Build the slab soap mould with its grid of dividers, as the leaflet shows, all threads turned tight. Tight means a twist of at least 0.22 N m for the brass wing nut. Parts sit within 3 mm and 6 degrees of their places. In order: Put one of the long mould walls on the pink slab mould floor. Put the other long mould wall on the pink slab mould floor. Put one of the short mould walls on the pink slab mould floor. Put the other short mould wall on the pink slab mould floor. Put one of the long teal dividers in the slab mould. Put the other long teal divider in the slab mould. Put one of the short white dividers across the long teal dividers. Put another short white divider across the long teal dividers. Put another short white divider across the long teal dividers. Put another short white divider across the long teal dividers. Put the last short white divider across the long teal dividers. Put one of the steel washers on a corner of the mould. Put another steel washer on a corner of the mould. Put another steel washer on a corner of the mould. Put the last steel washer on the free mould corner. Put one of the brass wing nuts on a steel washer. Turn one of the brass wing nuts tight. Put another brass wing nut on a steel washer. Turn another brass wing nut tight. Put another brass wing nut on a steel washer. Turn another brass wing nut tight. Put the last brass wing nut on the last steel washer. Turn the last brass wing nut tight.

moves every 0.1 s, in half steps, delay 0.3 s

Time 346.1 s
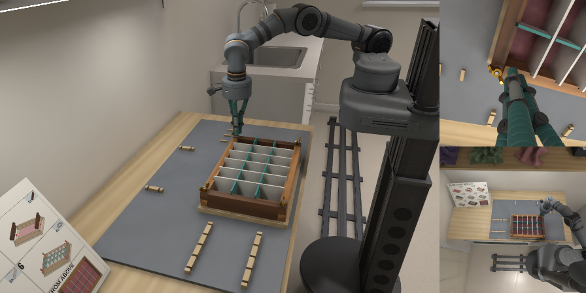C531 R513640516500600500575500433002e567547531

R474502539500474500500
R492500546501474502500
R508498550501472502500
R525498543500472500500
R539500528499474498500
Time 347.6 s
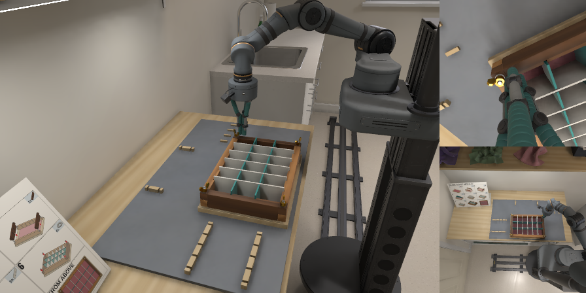C531 R517641519500600500600500505002e568543532

R463500529499458502500
R475500543499458502500
R493500548501460502500
R511500547501460502500
R529500535500458500500
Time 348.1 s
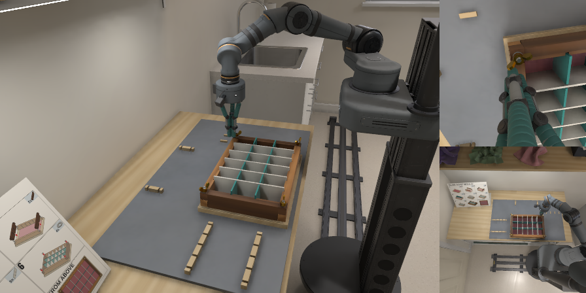C531 R507642520500600500592500539002e559545535

R543500525502458499500
R547500505501460498500
R547500489499460498500
R537502471499464498500
R525502457499470498500e516498477
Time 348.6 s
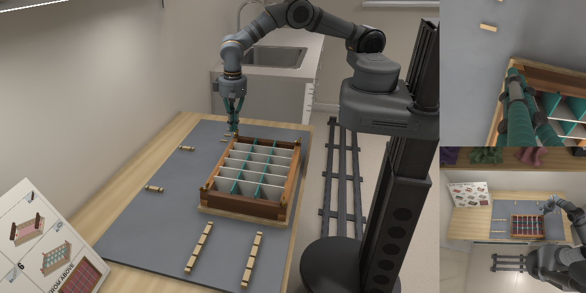C531 R512642529499600500571500571002e565540538

R505500451499466498500
R488500451500462500500
R469502463500460500500
R459502479500460500500
R451500495500460500500
